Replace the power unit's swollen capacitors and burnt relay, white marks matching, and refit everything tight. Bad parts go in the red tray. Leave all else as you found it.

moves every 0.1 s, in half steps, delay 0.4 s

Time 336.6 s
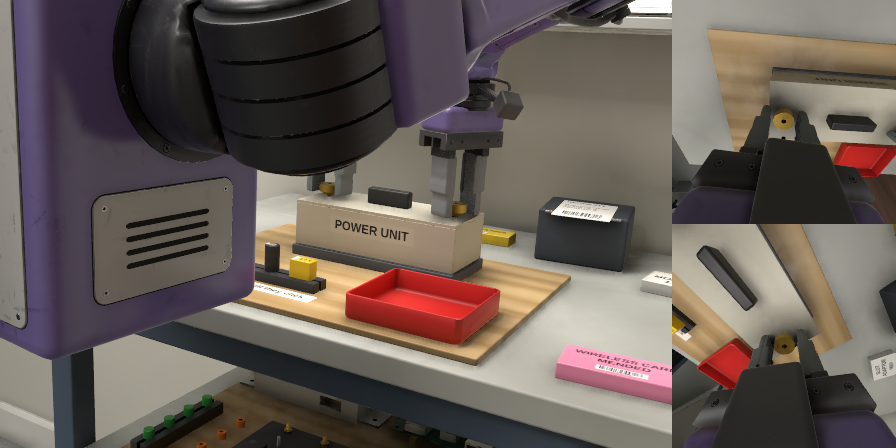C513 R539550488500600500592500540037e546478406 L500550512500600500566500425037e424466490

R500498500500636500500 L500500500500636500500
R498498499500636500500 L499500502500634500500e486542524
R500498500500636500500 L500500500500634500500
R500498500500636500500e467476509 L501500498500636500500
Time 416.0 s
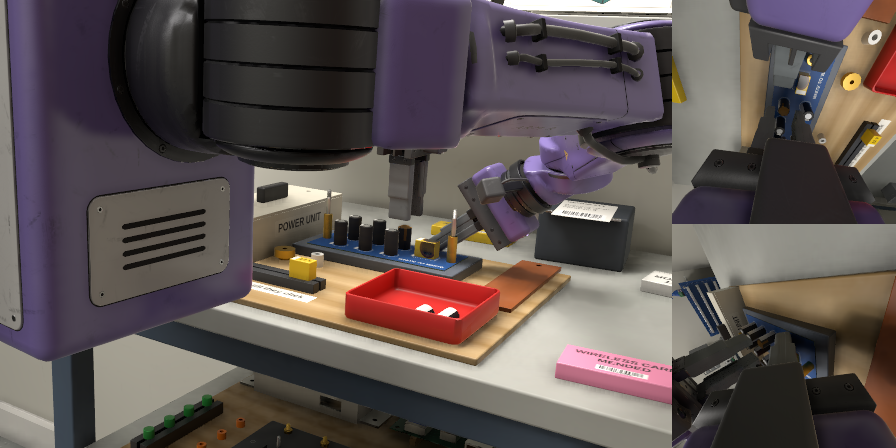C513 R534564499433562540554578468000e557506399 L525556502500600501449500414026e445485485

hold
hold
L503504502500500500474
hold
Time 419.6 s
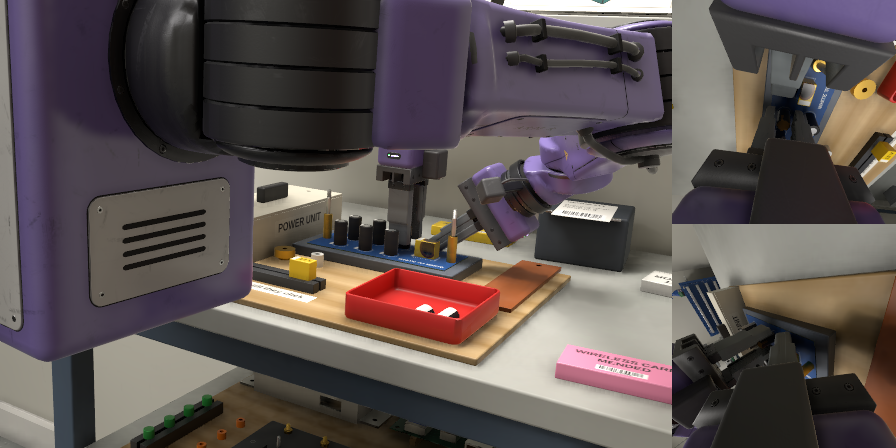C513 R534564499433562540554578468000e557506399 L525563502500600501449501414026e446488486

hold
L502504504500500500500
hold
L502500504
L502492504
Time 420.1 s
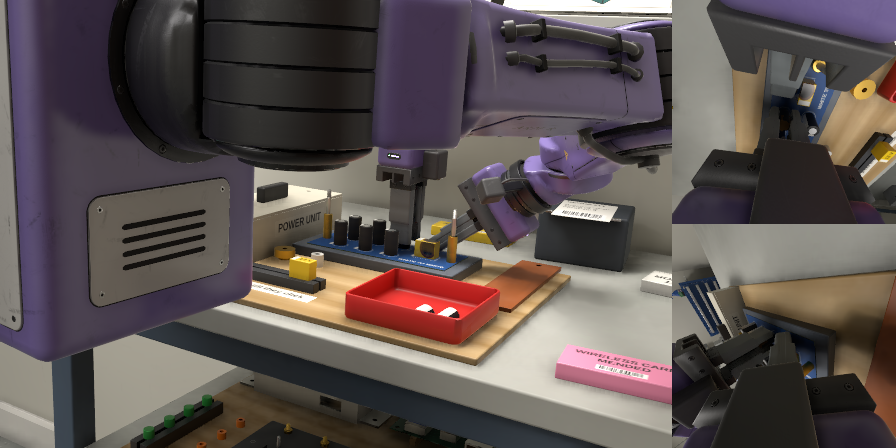C513 R534564499433562540554578468000e557506399 L525563502500600501449501414016e446488486

L502484504
L502478504
L502470504
L502468504
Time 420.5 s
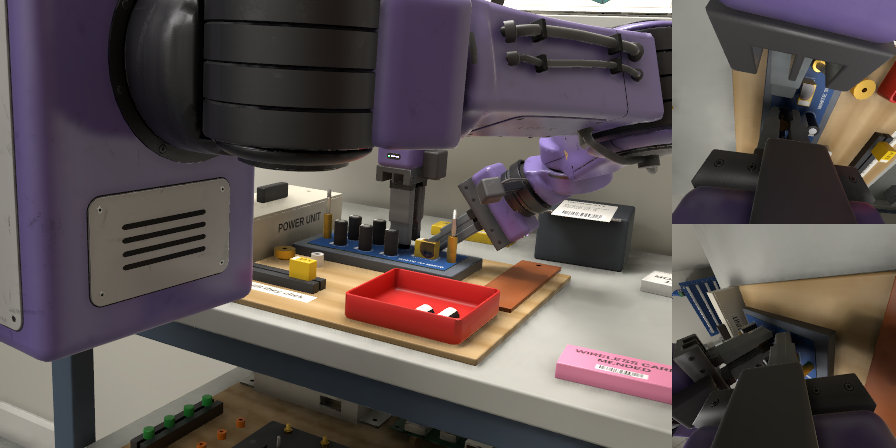C513 R534564499433562540554578468000e557506399 L525563502500600501449501414016e446488486

R500526500 L503486502
R500528500 L503498502
hold
hold
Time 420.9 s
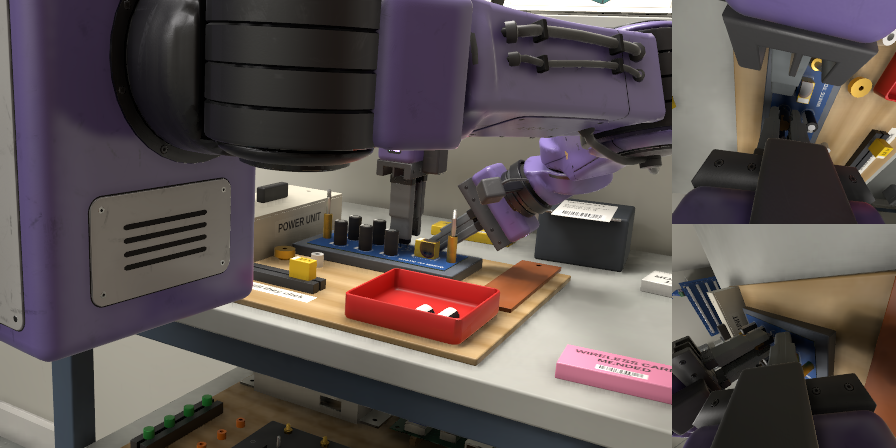C513 R534564499433562540554578468000e557506399 L525559502500600501449501414016e445485485

hold
L504502505
L504490505
L502476504
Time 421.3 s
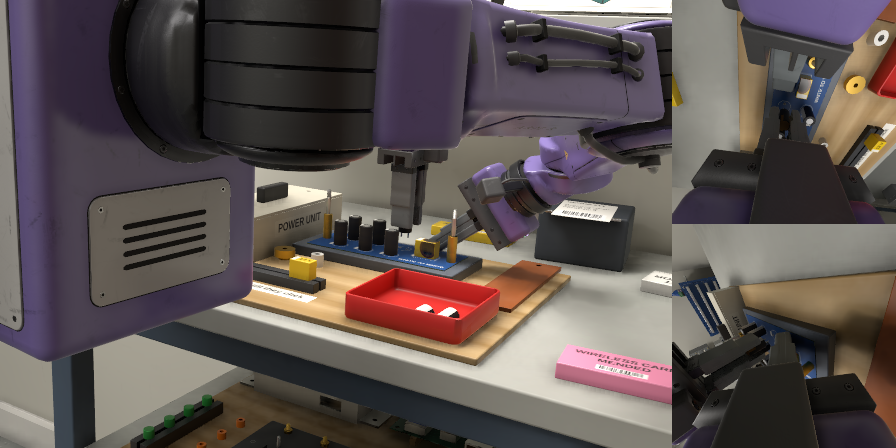C513 R534564499433562540554578468000e557506399 L525557502500600501449501414016e445485485

L502456501
L499446497
L491454484e481470504
L481472465
L466490437
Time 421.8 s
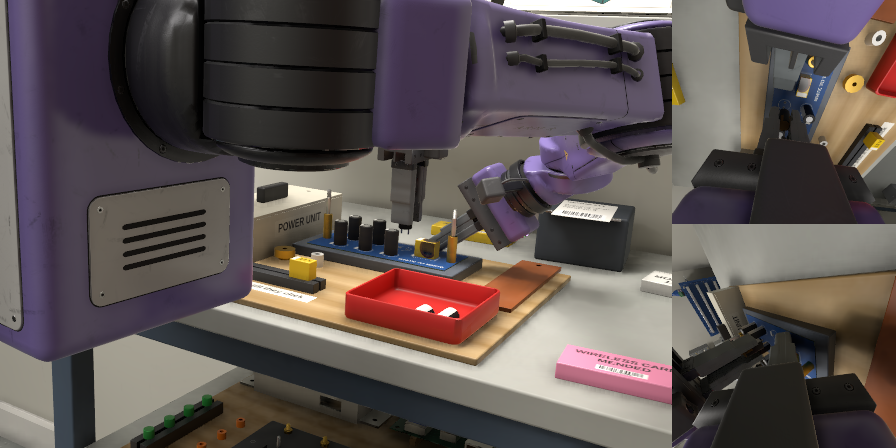C513 R534564499433562540554578468000e557506399 L525555502500600501449501414016e445483485

L459498415
L461504398
L472508386e482460490
L493512381e505472479
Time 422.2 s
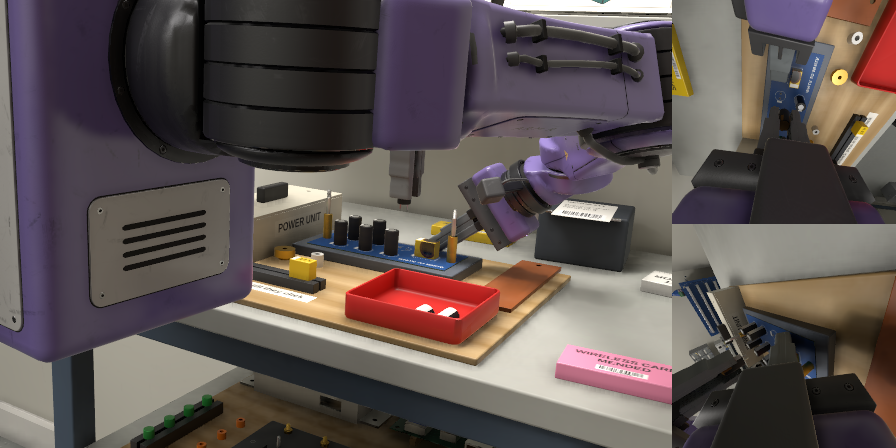C513 R534564499433562540554578468000e557506399 L523547498500600501449501414016e440476486

L509514378e526484469
L526516379
L533514382
L535514393
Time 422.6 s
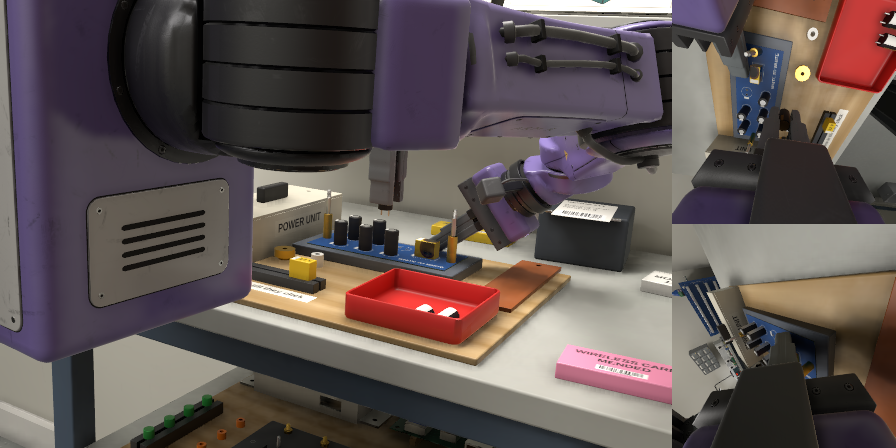C513 R534564499433562540554578468000e557506399 L517547482501600502449502414016e436469485

L532514408
L524516434
L517516458
L510514482
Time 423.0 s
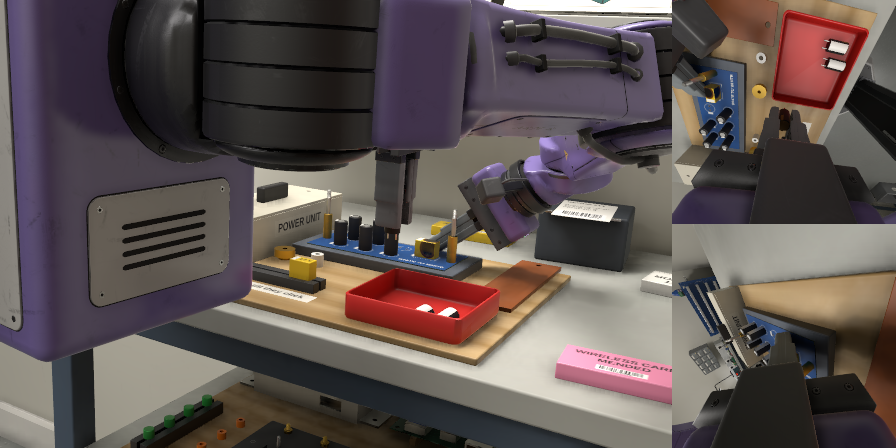C513 R534564499433562540554578468000e557506399 L520549458500600501449501414016e444467476

hold
hold
hold
hold
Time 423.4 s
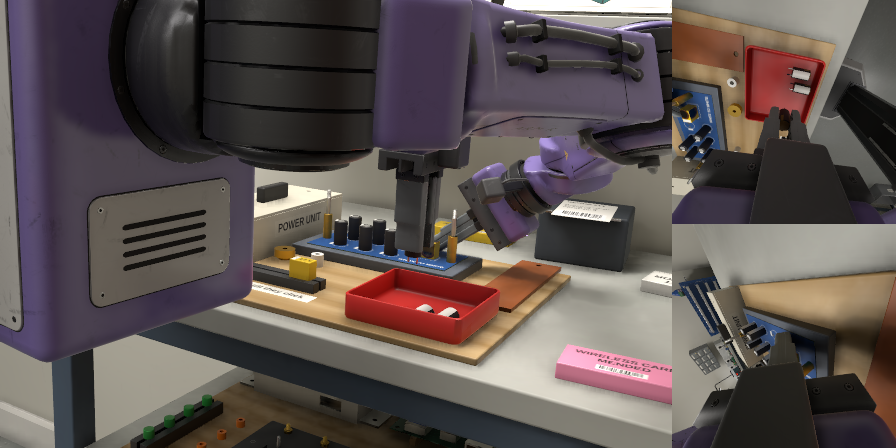C513 R534564499433562540554578468000e557506399 L523551446500600501449501414016e449467470

hold
L502514504
L502528504
L502548504e512526508
L502560504
L504558505
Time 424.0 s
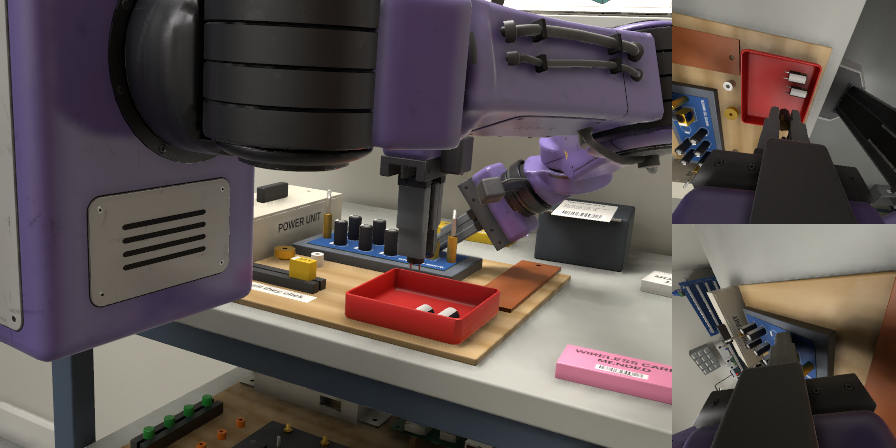C513 R534564499433562540554578468000e557506399 L523552445500600501449501414016e449467470

L502546504
L502528504
hold
hold
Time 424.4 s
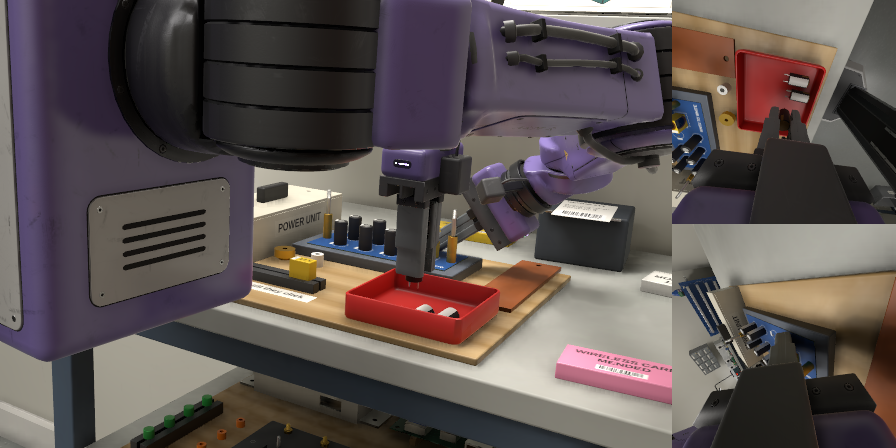C513 R534564499433562540554578468000e557506399 L523560446500600501449501414016e451472471

hold
hold
hold
L504500505
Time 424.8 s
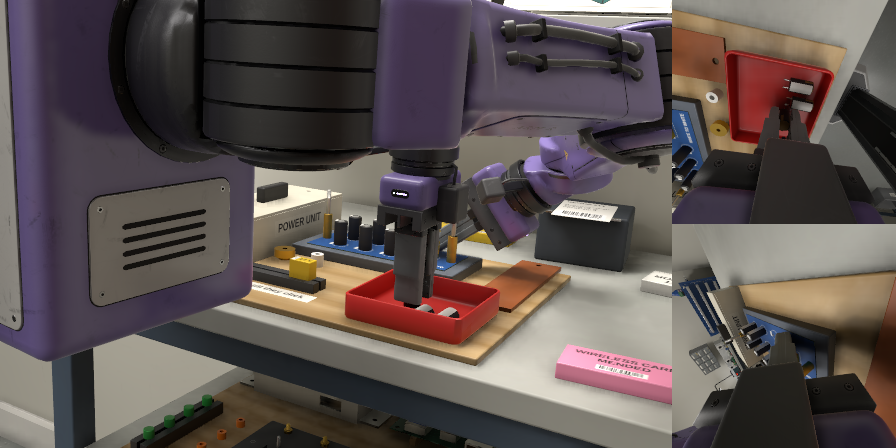C513 R534564499433562540554578468000e557506399 L523564446500600501449501414016e452473471

hold
hold
hold
L502502504500500500510
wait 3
L503500502
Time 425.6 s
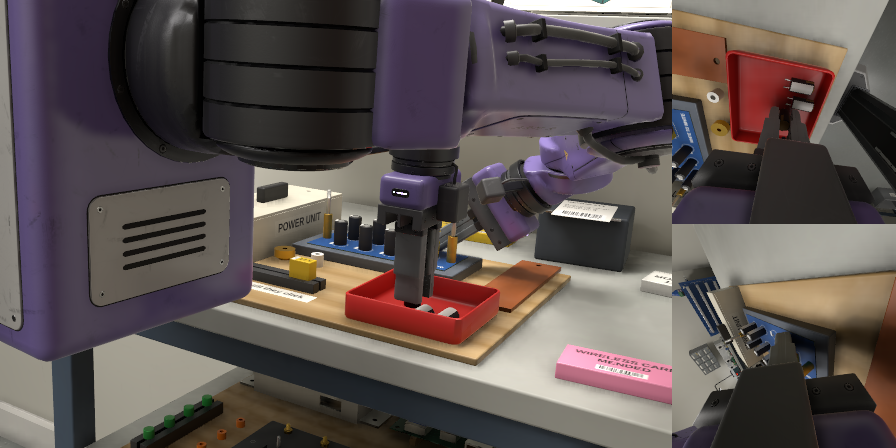C513 R534564499433562540554578468000e557506399 L523564446500600501449501414016e452473471

L503490502
L503476502
L502460504
L499452504
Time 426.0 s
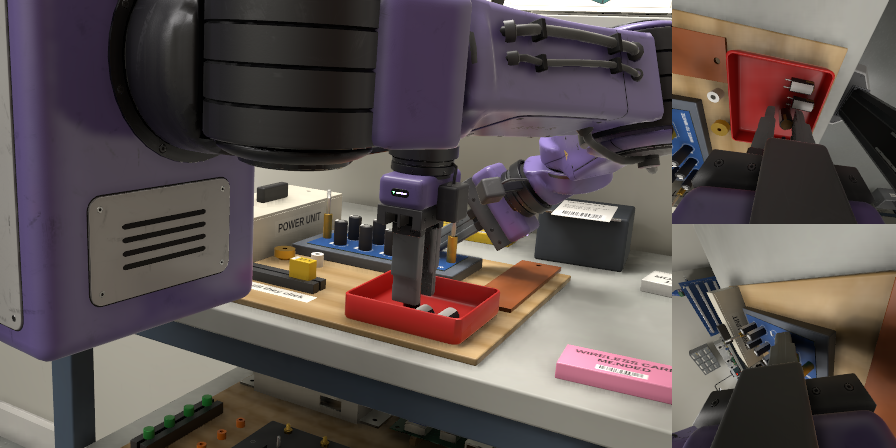C513 R534564499433562540554578468000e557506399 L523564446500600501449501414026e452473471

L489460512
L474474523
L451490539e454480539
L430498551
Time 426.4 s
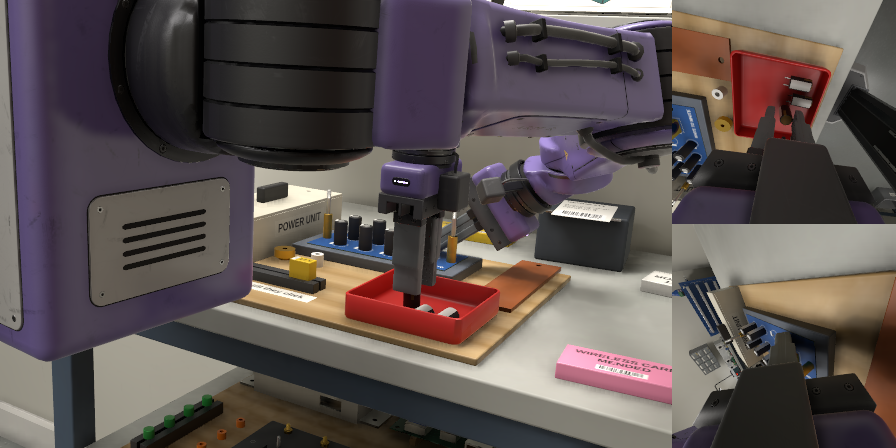C513 R534564499433562540554578468000e557506399 L523559446500600501449501414026e450470471

L411502562
L401502570499500502500
L394502572e399480554
L394502575e394486551
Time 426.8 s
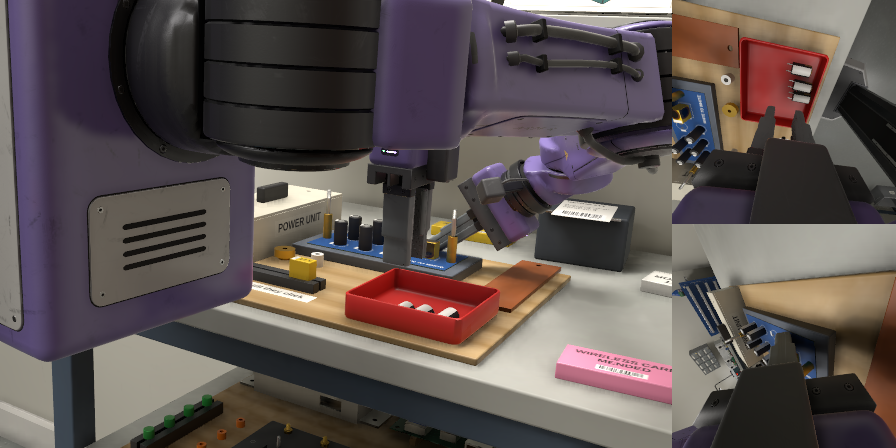C513 R534564499433562540554578468000e557506399 L519554449501600501449501414026e446466474

L393504574e390492546
L393504574e389494537
L393504574e385500532
L395502574e384506527
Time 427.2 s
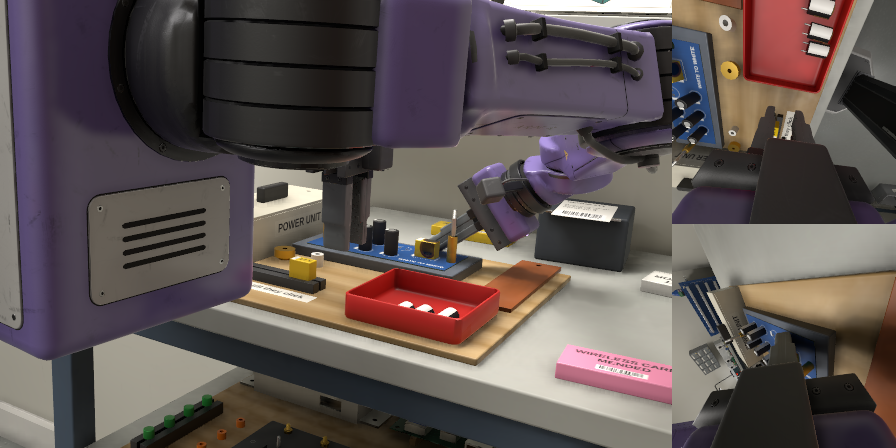C513 R534564499433562540554578468000e557506399 L503554460501600501449501414026e431462483

L404502568e390510518
L416504558e402514512
L436506546
L457506534
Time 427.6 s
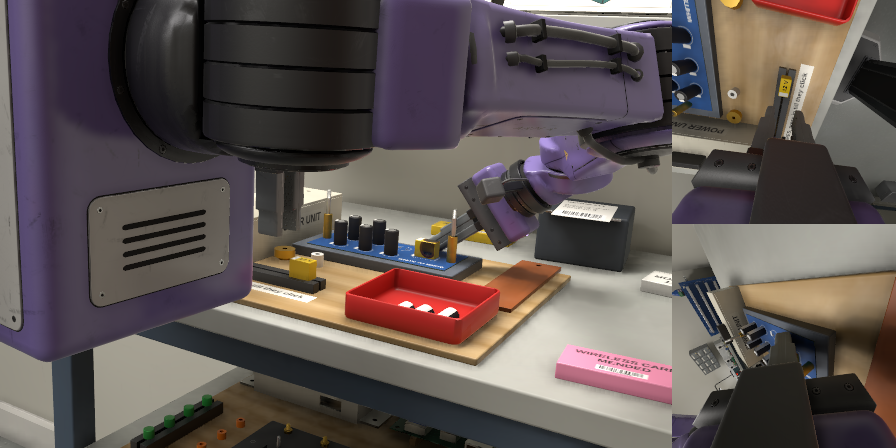C513 R534564499433562540554578468000e557506399 L481554474501600501449501414026e406461492

L478506521
hold
hold
hold
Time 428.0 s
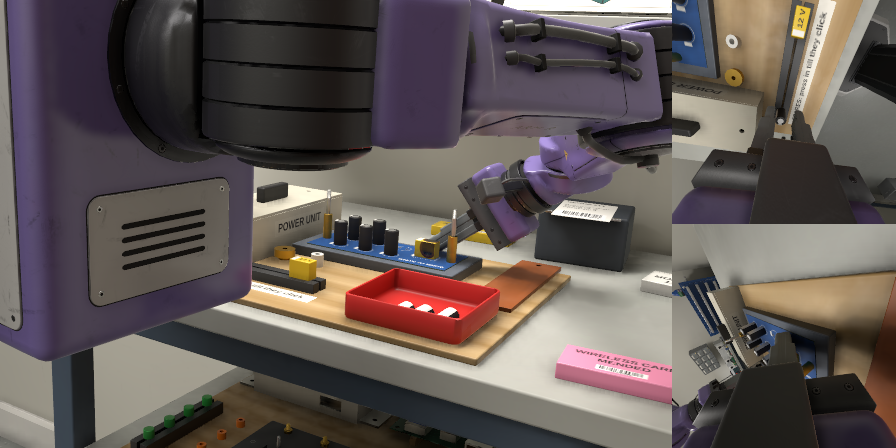C513 R534564499433563540554578468000e557506399 L467554483501600501449501414026e391464494

hold
hold
hold
L504510505
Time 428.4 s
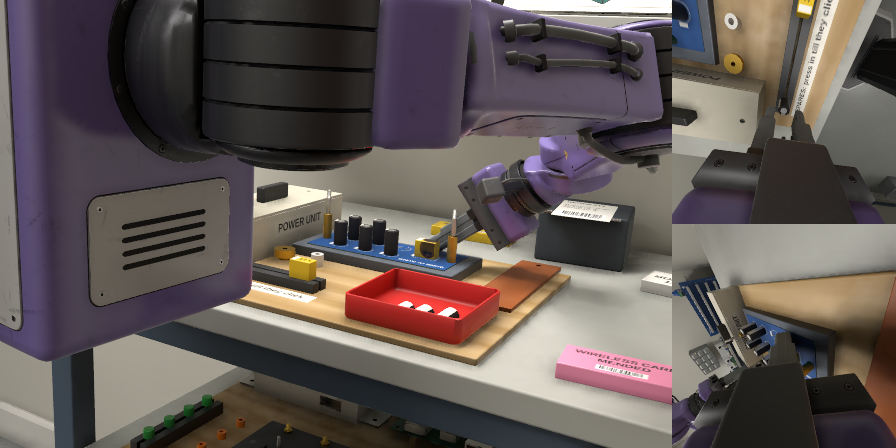C513 R534564499433562540554578468000e557506399 L465554484500600501449501414026e390464494

L504518505
L502532504
L502538504
L502538504
L502532504
L502520504
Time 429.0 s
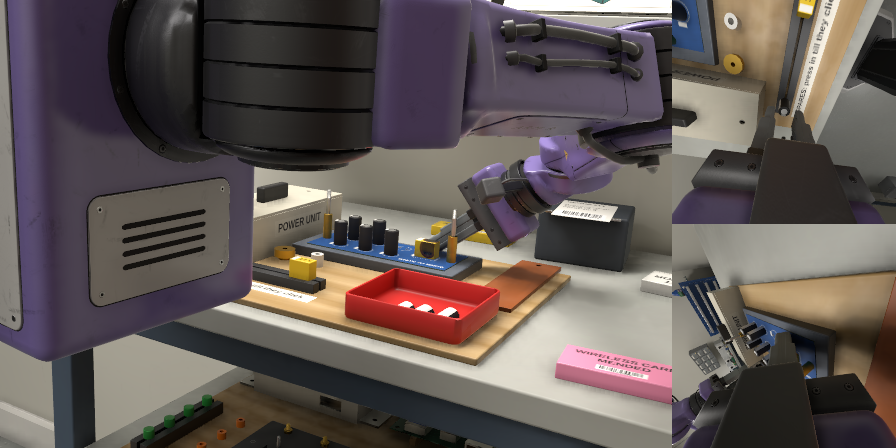C513 R534564499433562540554578468000e557506399 L465556484500600501449501414026e391464495

hold
hold
hold
hold
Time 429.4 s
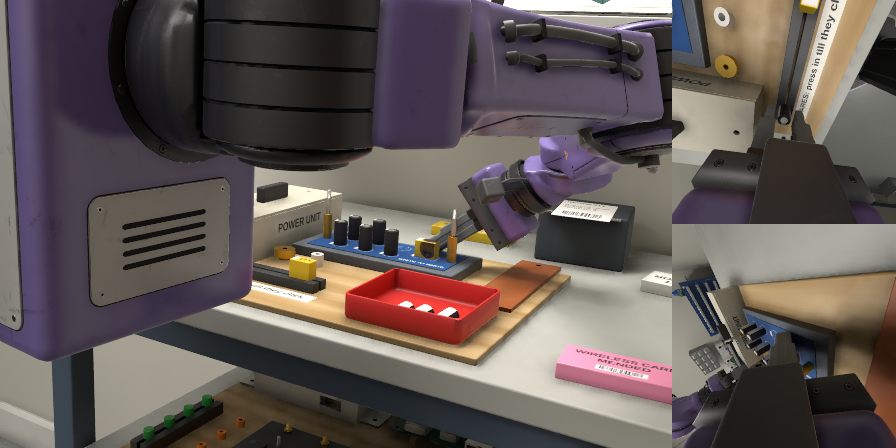C513 R534564499433562540554578468000e557506399 L465561485500600501449501414026e393466496

hold
hold
L502502504500500500474
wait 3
L505496503
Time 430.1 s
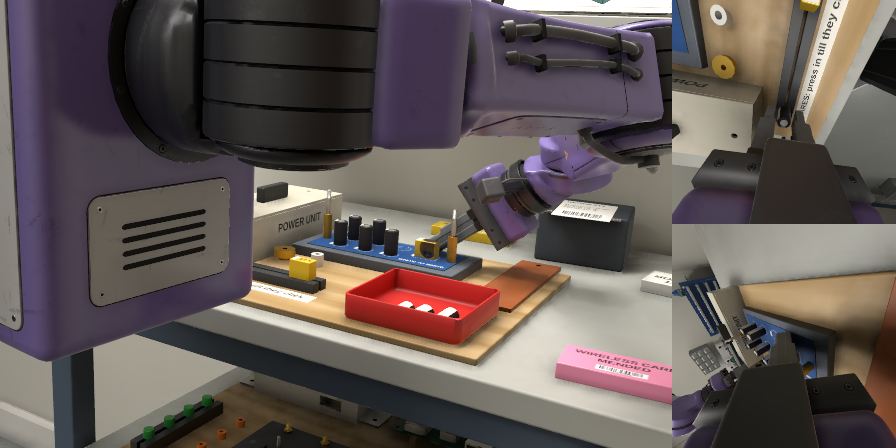C513 R534564499433562540554578468000e557506399 L465562485500600501449501414025e393466496

L505484503
L505462503e485492494
L505440503
L518430505
L540436509
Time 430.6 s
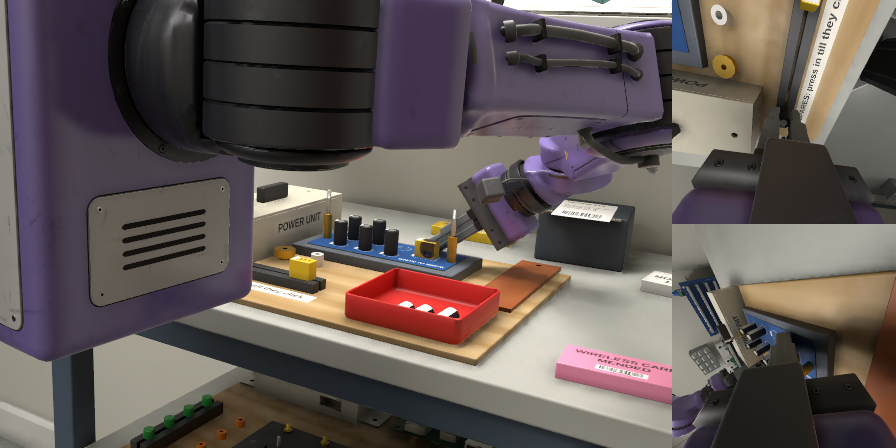C513 R534564499433562540554578468000e557506399 L465561484500600501449501414016e393466496

L572454511
L600478514
L621494516e610506499
L631502518
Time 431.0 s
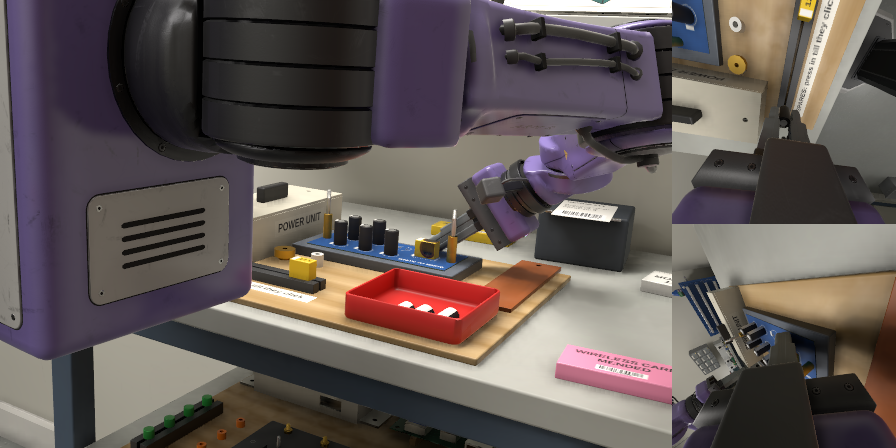C513 R534564499433563540554578468000e557506399 L467550485501600501449501414016e391462493

L633504522498502499500
L632504528
L629506538
L626506551e603554484
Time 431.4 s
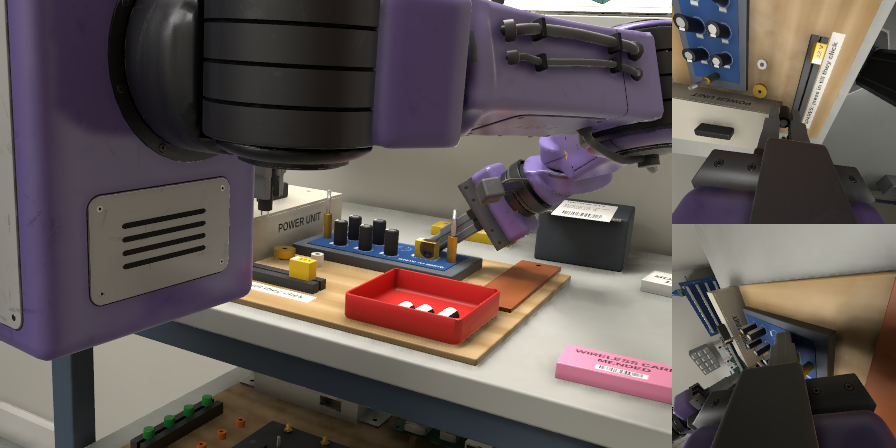C513 R534564499433562540554578468000e557506399 L486547487499600501449501414016e409462492

L614508560
L600510562
L579510558
L559508545
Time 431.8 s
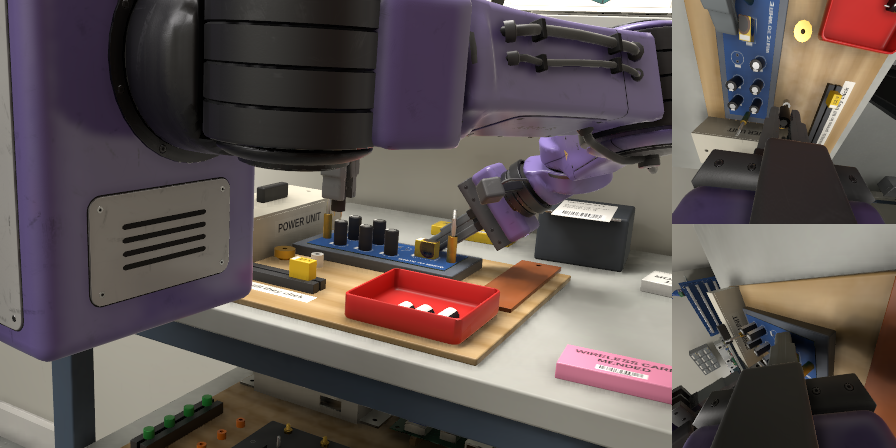C513 R534564499433562540554578468000e557506399 L508547492499600500448500414016e429468489

L539506532
hold
hold
hold
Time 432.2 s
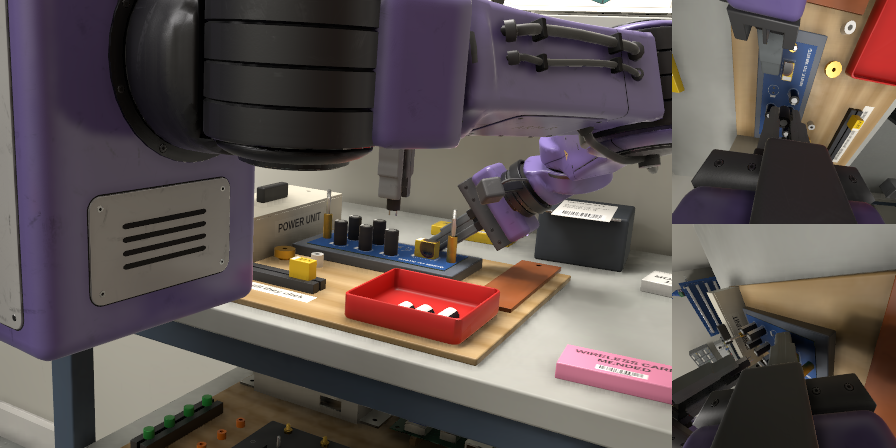C513 R534564499433562540554578468000e557506399 L522548499500600500448500414016e440476486

hold
hold
hold
hold
hold
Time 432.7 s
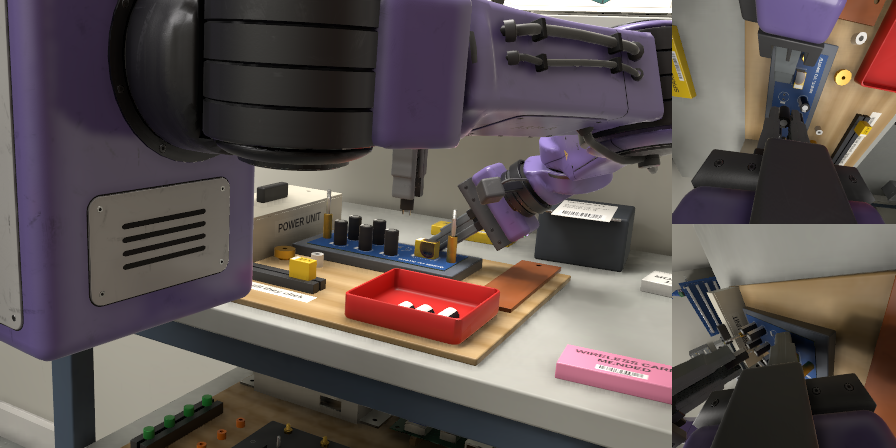C513 R534564499433562540554578468000e557506399 L525548502500600501449501414016e445480484

hold
hold
hold
L504506505
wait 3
L502514504
L502526504
L502544504
L502552504
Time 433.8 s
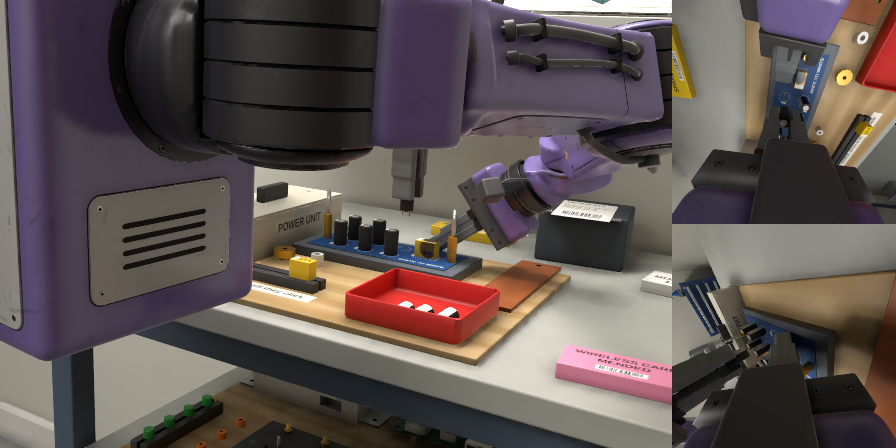C513 R534564499433562540554578468000e557506399 L525548502500600501449501414016e445480484

L502552504
L502544504
L502534504
L502526504
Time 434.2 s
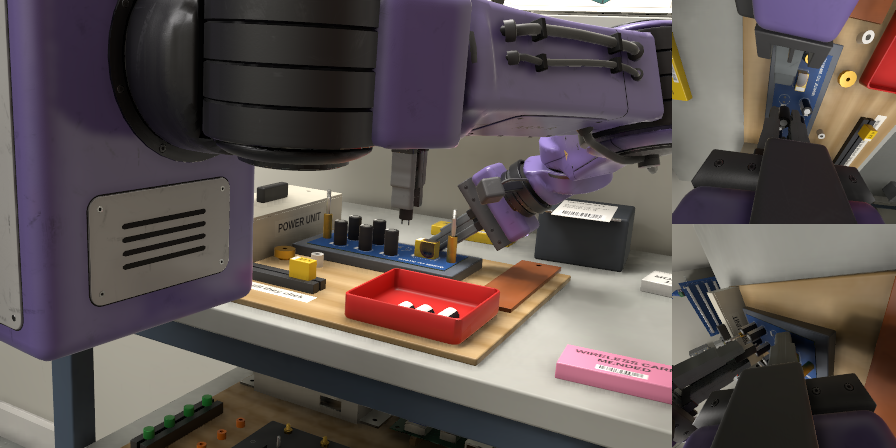C513 R534564499433562540554578468000e557506399 L525554502500600501449500414016e445482484

L502516504
hold
hold
L502516504e499512504
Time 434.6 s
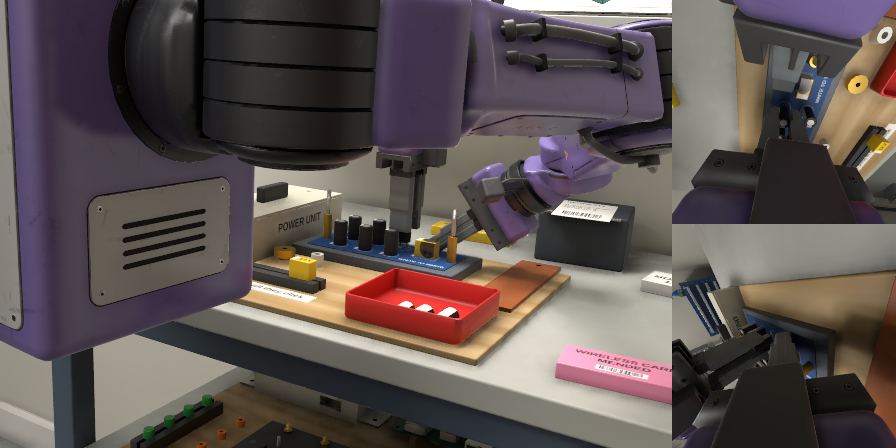C513 R534564499433562540554578468000e557506399 L525560502500600501449501414016e446485485

L502522504
L502526504
L502528504
L502528504
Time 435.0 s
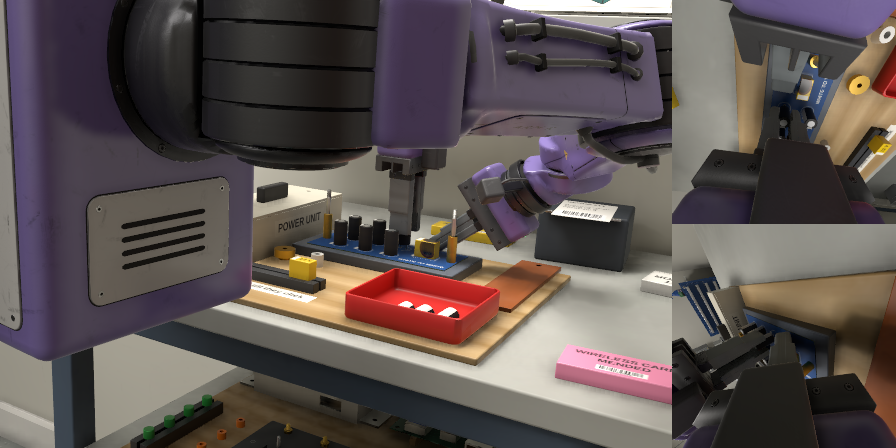C513 R534564499433562540554578468000e557506399 L525560502500600501449501414016e446485485

R500530500
hold
hold
L502514504
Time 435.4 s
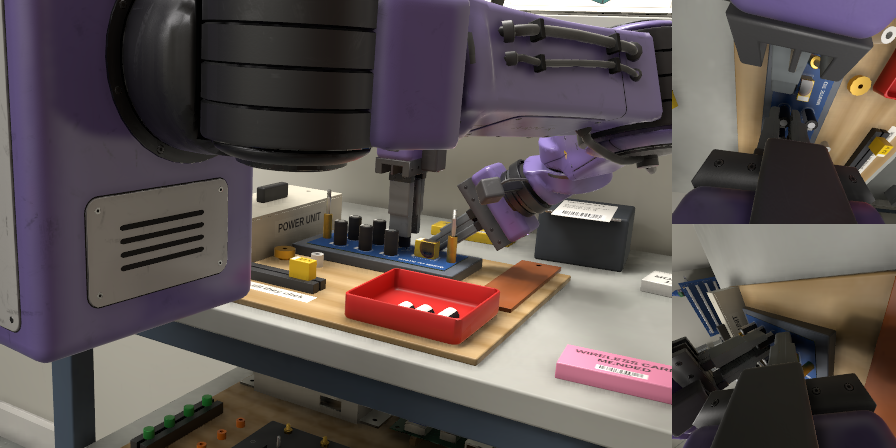C513 R534564499433563540554578468000e557506399 L525561502501600501449501414016e446486485

L502510504
L502504504
L502500504
L502498504
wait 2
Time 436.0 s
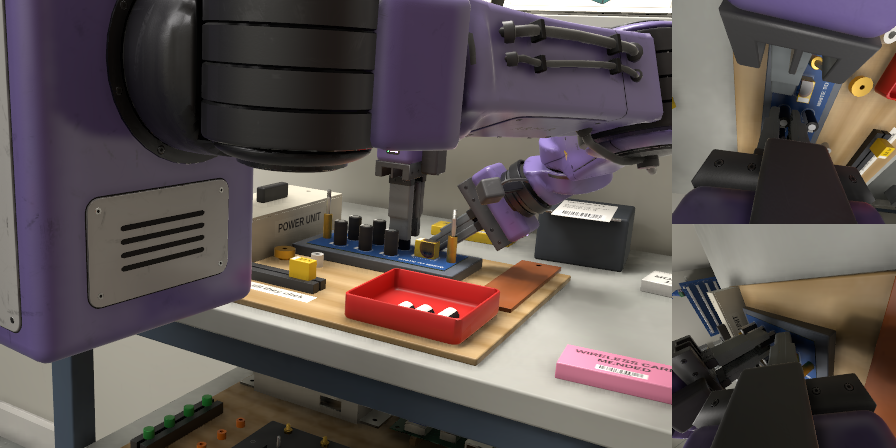C513 R534564499433562540554578468000e557506399 L525561502500600501449501414016e446486485

L502504504
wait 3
L502504504500500500510
L502504504500500500509
hold
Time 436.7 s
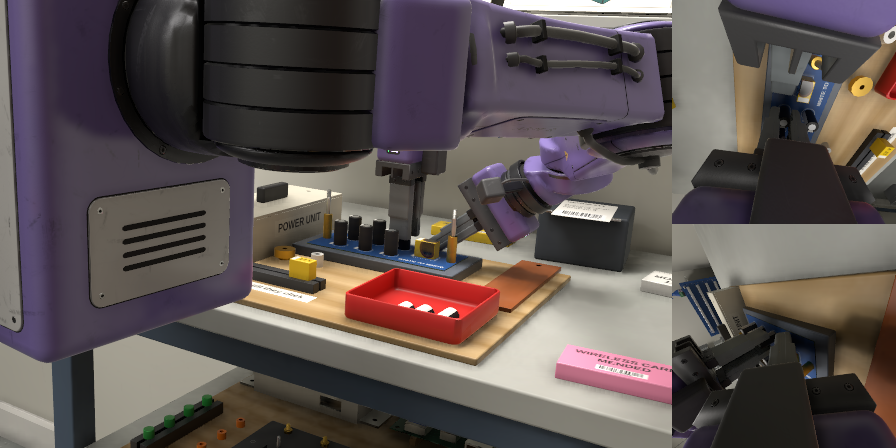C513 R534564499433562540554578468000e557506399 L525561502500600501449501414016e446486485

hold
R500524500 L502498504
R500512500 L502482504
R501500498 L505468503
R509490494 L507456497
R524484487 L513460485
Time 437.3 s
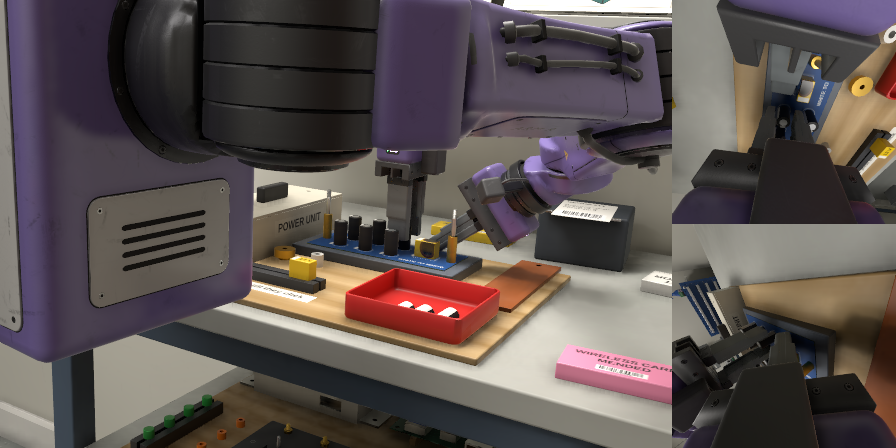C513 R534564499433562540554578468000e557506399 L525561502500600501449501414025e446486485

R542484475 L525472464
R548494470 L534488451
R542508475 L536498452
R527516485 L527502465500498500500
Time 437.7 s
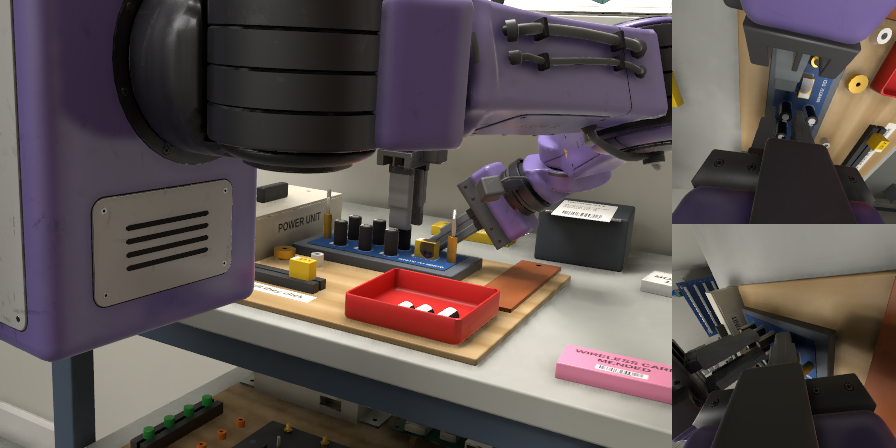C513 R535563499434564539555577467000e558504397 L526556503500600501449501414025e445483484

L514502480
hold
hold
hold
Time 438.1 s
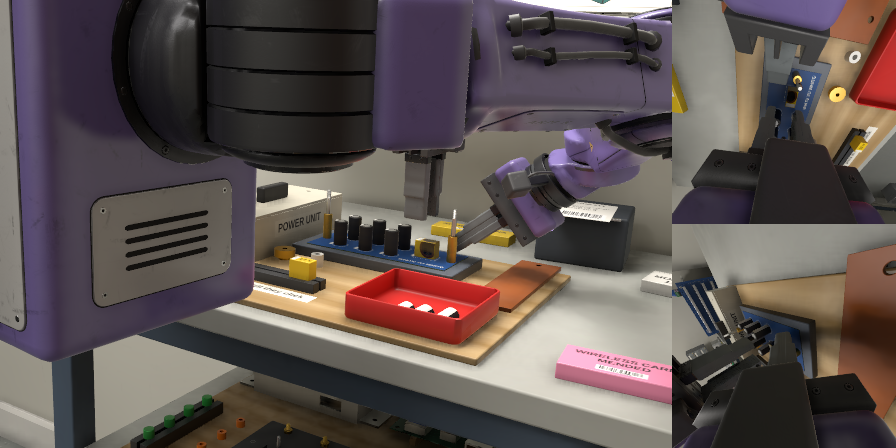C513 R542562495434564539555577468000e560504395 L531553496500600501449501414025e449483480

hold
hold
hold
hold
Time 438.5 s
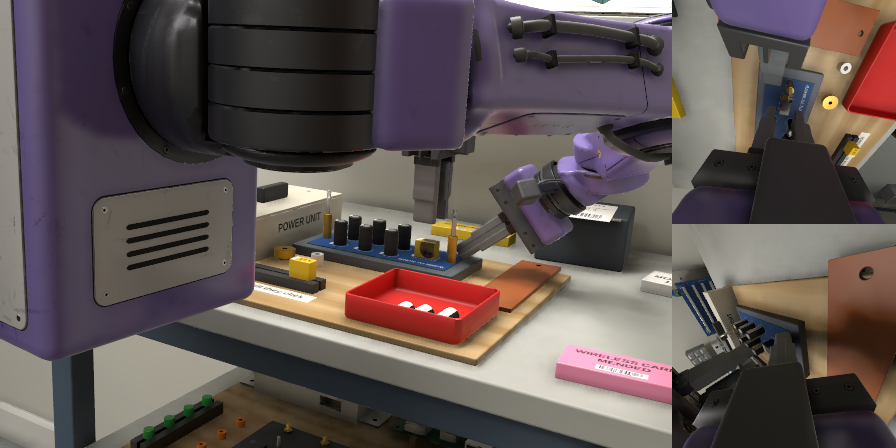C513 R543563494434564539555577468000e560505394 L532553493500600501449501414025e451483479

L497498498
L498498496
hold
hold
L498500499
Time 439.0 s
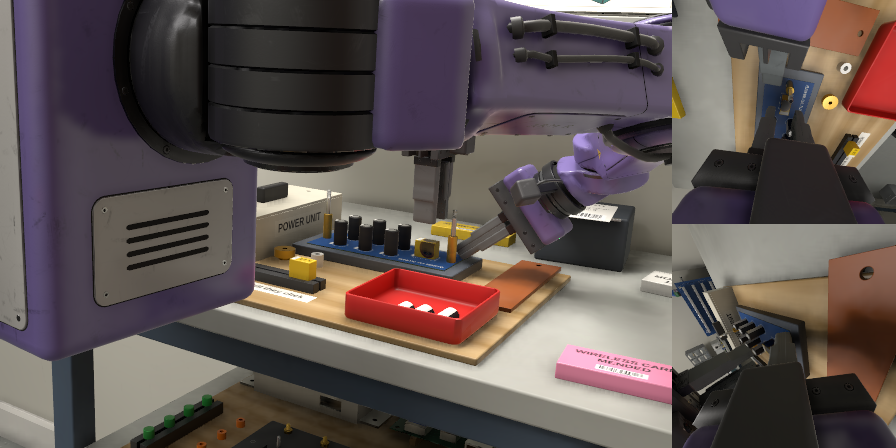C513 R543563494434564539555577468000e560505394 L532553493500600501449501414025e451483479

hold
hold
R500504500
R500510500
R500512500
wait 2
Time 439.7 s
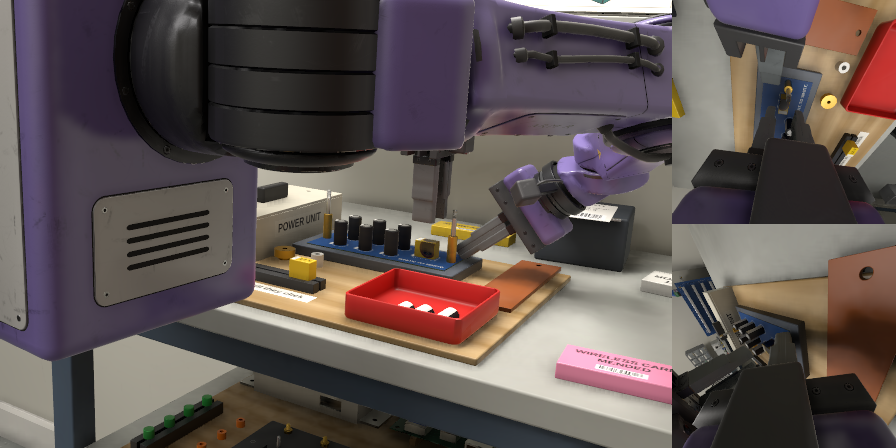C513 R543563494434564539555577468000e560505394 L532553493500600501449501414025e450482479

hold
L502512501
R498512499 L500522500
R498516499 L500538500
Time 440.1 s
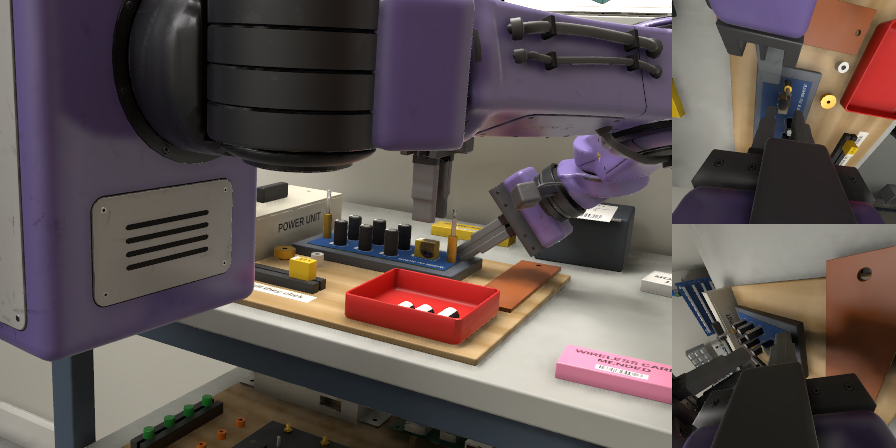C513 R543564494434564539555577468000e560505395 L532553493500600501449501414025e450482479

R498520499 L500546500
R498524499 L502546501e504526505
R498526499 L502538501
R498530499 L502524501
